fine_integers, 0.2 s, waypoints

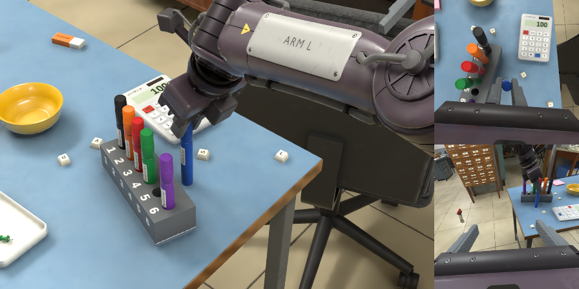R 430 -78 204, 11 92 -38, 99 -14 -4, 110. L 632 200 115, 42 -6 -91, -14 -99 0, 17. Camera 131 754 752, 46 -58 -67, -77 -63 1
43010,-7763,20362,-16168,-13720,-10439,11000,63213,20005,11525,30288,-2167,6705,1670

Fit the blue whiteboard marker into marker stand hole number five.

43007,-7761,20363,-16167,-13730,-10447,11000,63155,19998,13820,30287,-2157,6723,0
